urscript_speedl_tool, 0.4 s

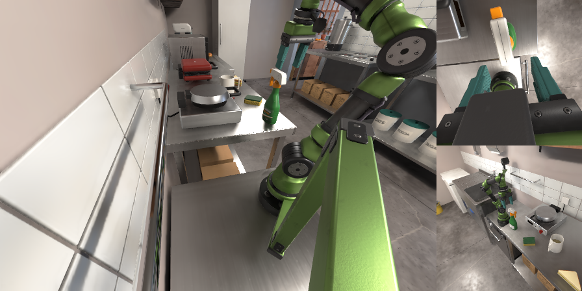R 259 123 631, -5 98 17, 96 0 28, 64. Camera 378, 0 63 78, 100 0 0

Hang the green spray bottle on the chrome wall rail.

speedl(in_tool([0.026, -0.009, 0.063, 0.00, 0.00, 0.00]), a=5)
rq_move(83)
